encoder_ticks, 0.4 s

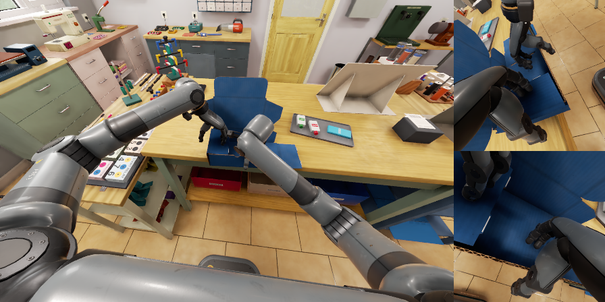R joints 32 20 -43 105 22 -103 66, 522 -38 31, -31 8 -95, 93 -18 -32, 73, tips 17 -1 123, 27 87 124, 6 89 124, -16 85 121. L joints 52 52 -46 101 88 -79 -25, 556 120 102, -11 18 -98, -21 96 20, 74, tips 16 -2 124, 28 -92 125, 6 -93 124, -17 -92 121. Torso joints 711. Base. Head 7 50. Camera 120 8 562, 64 7 -77, 11 -99 0
2415,2280,1562,3243,2302,881,2799,73,17,-1,123,27,87,124,6,89,124,-16,85,121,2644,2636,1526,3194,3045,1154,1768,74,16,-2,124,28,-92,125,6,-93,124,-17,-92,121,711,0,0,2048,2122,2620

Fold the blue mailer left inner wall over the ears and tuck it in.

2410,2276,1556,3212,2316,893,2792,73,17,1,123,27,90,125,6,90,124,-16,85,121,2552,2633,1617,3133,3161,1231,1497,74,17,-1,124,28,-92,124,6,-93,125,-17,-93,121,710,0,0,2048,2122,2620
